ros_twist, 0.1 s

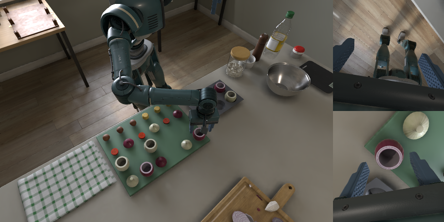R 510 -418 994, 0 1 -100, -88 -47 -1, 70. L 380 163 1230, 0 0 -100, 0 -100 0, 110. Base. Camera 556 -894 1748, -23 54 -81, 92 39 0

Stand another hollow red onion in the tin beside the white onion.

right_twist: {linear: {x: -0.002, y: -0.003, z: -0.072}, angular: {x: 0.00, y: 0.00, z: 0.00}}
right_gripper: {position: 0.070}
left_twist: {linear: {x: 0.000, y: 0.000, z: 0.000}, angular: {x: 0.00, y: 0.00, z: 0.00}}
left_gripper: {position: 0.110}
cmd_vel: {linear: {x: 0.000, y: 0.000}, angular: {z: 0.00}}
